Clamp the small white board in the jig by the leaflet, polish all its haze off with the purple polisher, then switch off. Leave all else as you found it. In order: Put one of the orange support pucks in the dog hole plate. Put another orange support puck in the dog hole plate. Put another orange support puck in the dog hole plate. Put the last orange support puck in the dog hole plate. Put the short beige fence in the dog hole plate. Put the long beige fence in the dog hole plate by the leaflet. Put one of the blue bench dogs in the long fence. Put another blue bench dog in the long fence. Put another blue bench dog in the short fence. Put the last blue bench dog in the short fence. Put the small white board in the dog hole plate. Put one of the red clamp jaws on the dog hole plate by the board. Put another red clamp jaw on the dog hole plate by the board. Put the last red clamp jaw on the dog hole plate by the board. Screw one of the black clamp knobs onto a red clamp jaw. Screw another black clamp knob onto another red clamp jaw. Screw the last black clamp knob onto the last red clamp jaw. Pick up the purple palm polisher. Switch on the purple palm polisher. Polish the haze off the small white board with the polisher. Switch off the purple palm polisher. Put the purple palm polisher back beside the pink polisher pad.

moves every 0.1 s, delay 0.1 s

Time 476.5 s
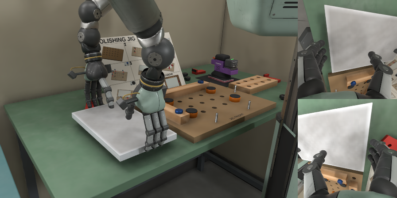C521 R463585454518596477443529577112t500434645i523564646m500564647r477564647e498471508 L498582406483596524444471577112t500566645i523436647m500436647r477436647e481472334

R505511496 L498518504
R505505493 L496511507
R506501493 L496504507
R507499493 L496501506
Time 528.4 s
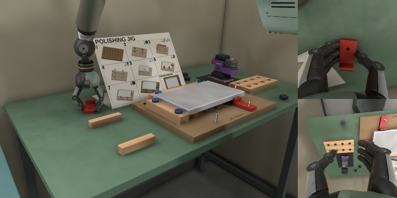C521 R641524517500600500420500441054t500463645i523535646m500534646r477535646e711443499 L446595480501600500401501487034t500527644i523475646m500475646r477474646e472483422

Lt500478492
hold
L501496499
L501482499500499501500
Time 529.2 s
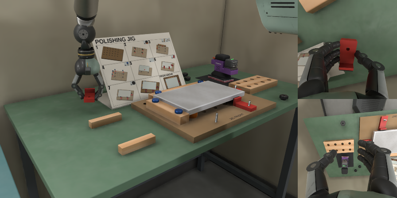C521 R641524517500600499420499441054t500463645i523535646m500534646r477535646e711443499 L448577477500600501402500480034t500527644i523475647m500475647r477475646e467472412

L533486456500494500500e487491452
L538497452500494500500e490498453
L542499453500493499500e494501456
L548499462500493499500e497502468
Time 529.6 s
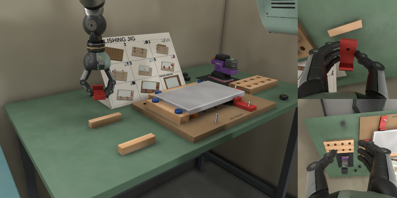C521 R641524517500600500420500441054t500463645i523535646m500534646r477535646e711443499 L464574457500600501404500471034t500527644i523475647m500475647r477475646e463470390

L554499471499493500500e499501482
L559499483499493500500
L562499494500494499500
L562500501500494499500
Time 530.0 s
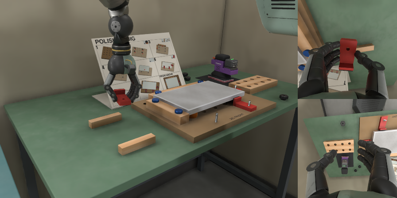C521 R641524517500600500420500441054t500463645i523535646m500534646r477535646e711443499 L491573449500600501408500460034t500527644i523475647m500475647r477475646e462471387

L563500504500494499500
L562499504500494500500
L563499504500493500500e510504552
L563499505500493499500e517504558
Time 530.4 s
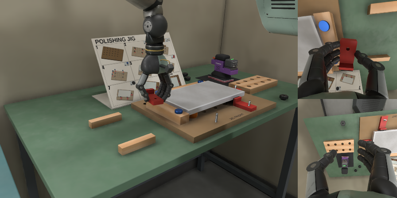C521 R641524517500600500420500441054t500463645i523535646m500534646r477535646e711443499 L515574451500600500412500453034t500527644i523475647m500475647r477475646e465474406

L563499505500494499500e523499563
L562499504500494499500e529498564
L557499504500494500500e534495562
L549499503500495500500e535494553
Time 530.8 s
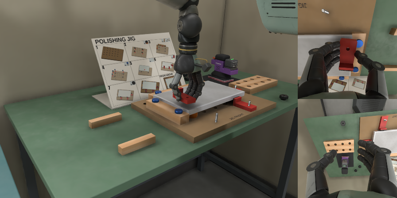C521 R641524517500600499420500441054t500463645i523535646m500534646r477535646e711443499 L541574453500600500416500445034t500527644i523475647m500475647r477475646e478473433

L539500503501495500500e532498540
L525506500501496499500e520505522
L512511499500498499500e510511509
L504508499
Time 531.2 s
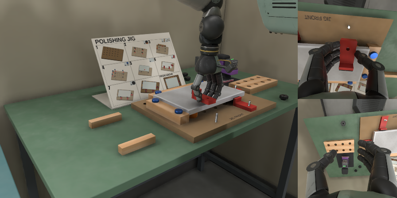C521 R641524517500600499420499441054t500463645i523535646m500534646r477535646e711443499 L554576454500600500420500441034t500527644i523475647m500475647r477475646e488474446

L501504499500499499500
L500501499
hold
hold
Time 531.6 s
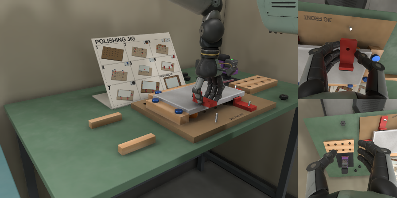C521 R641524517500600499420499440054t500463645i523535646m500534646r477535646e711443499 L554577454501600500420500440034t500527644i523475647m500475647r477475646e488475445

L505500491501500500500
L510501483
L511501481501500500500
L509501484501499500500
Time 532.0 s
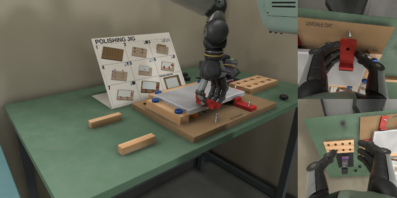C521 R641524517500600499420499441054t500463645i523535646m500534646r477535646e711443499 L558578448501600501420501440034t500527644i523475647m500475647r477475646e490478447

L507503487
L505504491
L502505494501500500500
L501505497
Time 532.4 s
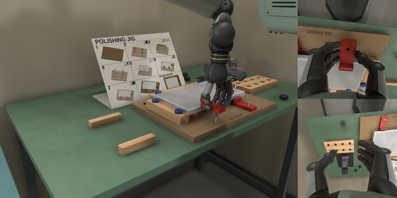C521 R641524517500600499420499441054t500463645i523535646m500534646r477535646e711443499 L560580445501600502421502439034t500527644i523475647m500475647r477475646e492481449

L500503498
hold
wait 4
L499500499
hold
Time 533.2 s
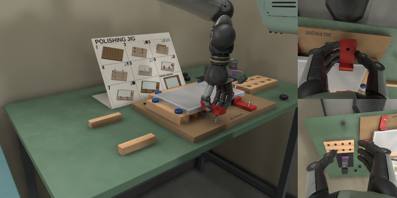C521 R641524517500600499420499441054t500463645i523535646m500534646r477535646e711443499 L560581445501600502421502439034t500527644i523475647m500475647r477475646e492481449

hold
hold
L499501498
L499503498
L499504499
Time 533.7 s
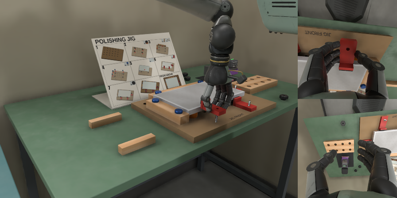C521 R641524517500600499420499441054t500463645i523535646m500534646r477535646e711443499 L559581445501600502421502439034t500527644i523475647m500475647r477475646e492482448

L500504499
L500499499
hold
hold
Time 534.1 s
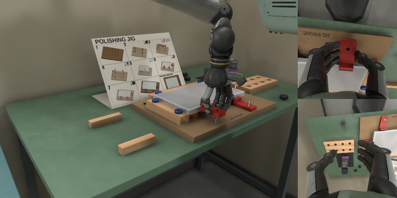C521 R641524517500600499420499441054t500463645i523535646m500534646r477535646e711443499 L560582445501600502421502439034t500527644i523475647m500475647r477475647e492482448

hold
hold
hold
L499487500t500479493i500513496m500513496r500513496
L498477502e500474504
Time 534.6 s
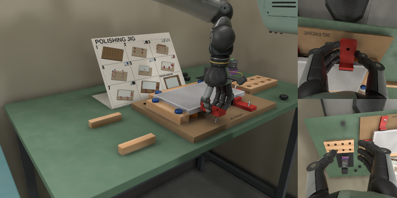C521 R641524517500600499420499441054t500463645i523535646m500534646r477535646e711443499 L559580445501600502421502439034t500527644i523475647m500475647r477475647e492481449

L493485509499500500500e496472501
L488498515e492482495
L488503516
L490503512500500499500
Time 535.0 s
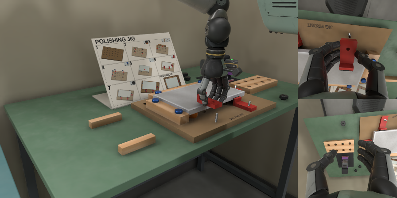C521 R641524517500600499420499441054t500463645i523535646m500534646r477535646e711443499 L555577452501600501421501439034t500527644i523475646m500475646r477475646e490473448

L494502507
L497501502
hold
L500499499
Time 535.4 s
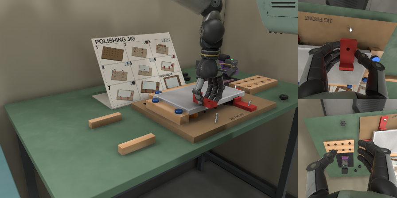C521 R641524517500600499420499440054t500463645i523535646m500534646r477535646e711443499 L554578453501600501421502439034t500527644i523475646m500475646r477475646e488473446

hold
hold
L504500492
L509501484500500501500
L511501482
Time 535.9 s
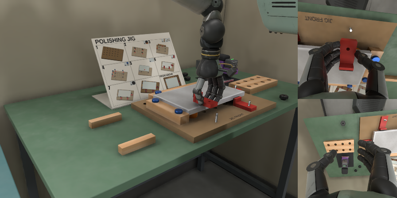C521 R641524517500600499420499441054t500463645i523535646m500534646r477535646e711443499 L555578451501600501421502439034t500527644i523475646m500475646r477475646e490474448

L510501485501501501500
L507503489
L504504492
L502505495
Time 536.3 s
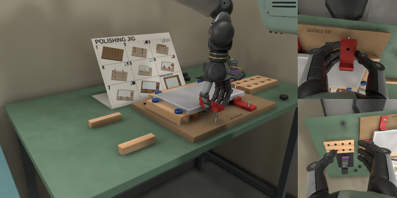C521 R641524517500600499420499441054t500463645i523535646m500534646r477535646e711443499 L559579446500600502420501440034t500527644i523475646m500475646r477475646e493477451

L500505496
hold
L500501499
hold
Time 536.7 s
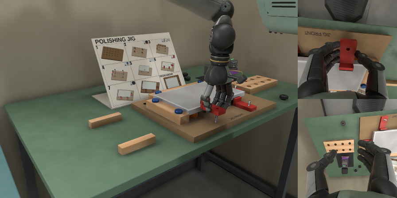C521 R641524517500600499420499441054t500463645i523535646m500534646r477535646e711443499 L559581445500600502420501440034t500527644i523475646m500475646r477475646e494478451

hold
hold
L499501498
L499504498
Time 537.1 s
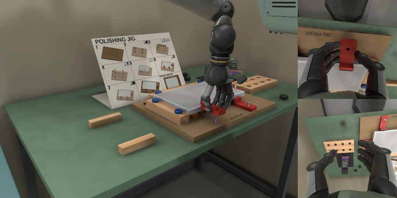C521 R641524517500600499420499441054t500463645i523535646m500534646r477535646e711443499 L560581445500600502420501440034t500527644i523475646m500475646r477475646e494479451

L499505499
L499505499
L500505499
L500506499
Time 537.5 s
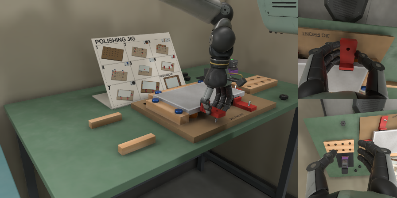C521 R641524517500600500420499441054t500463645i523535646m500534646r477535646e711443499 L560584445500600502420501440034t500527644i523475646m500475646r477475646e494481450

L499506500
L499505500
L499505499e500501500
L499505499
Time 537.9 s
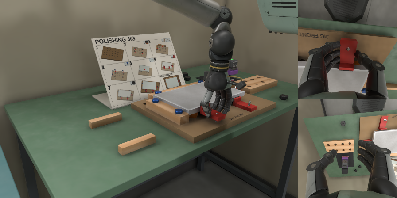C521 R641524517500600500420499441054t500463645i523535646m500534646r477535646e711443499 L560587445500600502420501440034t500527644i523475646m500475646r477475646e494482450

L499505499
L499505499
L499505499
L499505499
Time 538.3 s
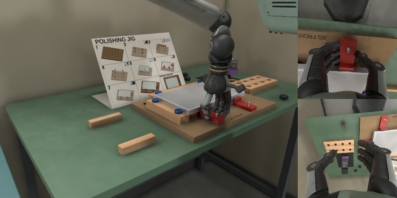C521 R641524517500600499420499441054t500463645i523535646m500534646r477535646e711443499 L560589445500600502420501440034t500527644i523475646m500475646r477475646e494484450

L499505499
L499505499
L500499499
hold
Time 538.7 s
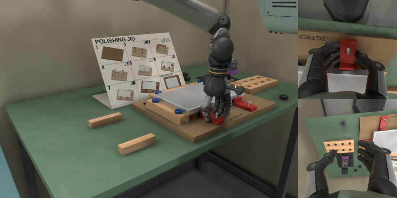C521 R641524517500600500420499440054t500463645i523535646m500534646r477535646e711443499 L560590445500600502420501440034t500527644i523476646m500475646r477475646e494485449

hold
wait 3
L499500499t500481494i500510497m500511497r500511497
Lt500492498i500504499m500504499r500504499
Lt500501500i500499500m500499500r500499500
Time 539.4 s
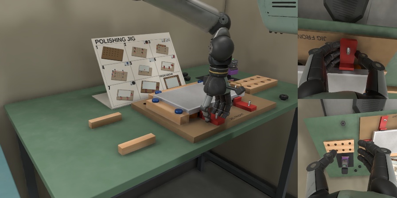C521 R641524517500600499420499441054t500463645i523535646m500534646r477535646e711443499 L559590445500600502420501440038t500530645i523474646m500474646r477473646e494485449

hold
Lt500501500r500499500
Li500499500m500499500r500499500
Lt500502500i500498500m500498500r500498500
Lt500506500i500493500m500493500r500494500
Lt500509500i500492500m500492500r500492500
Lt500506500i500493500
Li500494500
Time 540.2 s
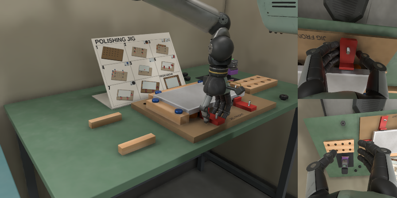C521 R641524517500600499420499441054t500463645i523535646m500534646r477535646e711443499 L559590445500600502420501440050t500535645i523468646m500468646r477468646e494485449

Li500498500
R500500498i500499500m500499500r500499500 L500498499
R503512497i500500501m500500501r500500501 L499486499
R507528495t500505500i500498500m500497500r500497500 L498470500
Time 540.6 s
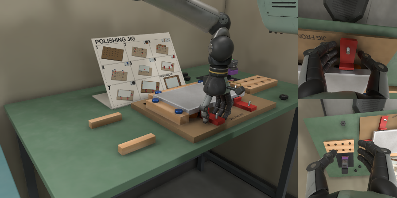C521 R641525517500600500420499440054t500463645i523534646m500534646r477535646e711444499 L559589445500600502420501440053t500537645i523465646m500465646r477465646e494483450

R511543494t500501500i500499500m500499500r500499500 L487458503500499500500
R513551493t500503500i500498500m500498500r500498500e506522501 L473454507
R514556492t500508498i500495499m500495499r500495499 L464453509
R513556491t500501500i500499500m500499500r500499500e507529500 L461453509e469454459
